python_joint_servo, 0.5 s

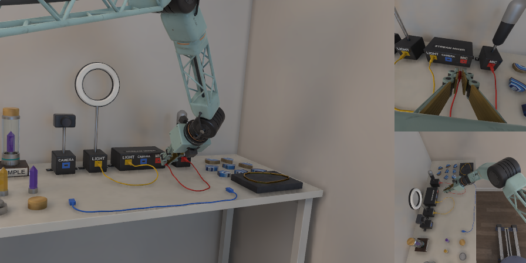R joints -34 71 73 91 43 47, 799 805 65, -2 81 -59, 100 2 -2, 10. Torso joints 225. Base. Camera 122 -573 447, 50 85 -17, 87 -49 8
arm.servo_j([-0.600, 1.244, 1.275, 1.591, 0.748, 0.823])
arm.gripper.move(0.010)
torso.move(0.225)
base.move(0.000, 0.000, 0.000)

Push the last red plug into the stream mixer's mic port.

arm.servo_j([-0.623, 1.276, 1.216, 1.621, 0.722, 0.830])
arm.gripper.move(0.000)
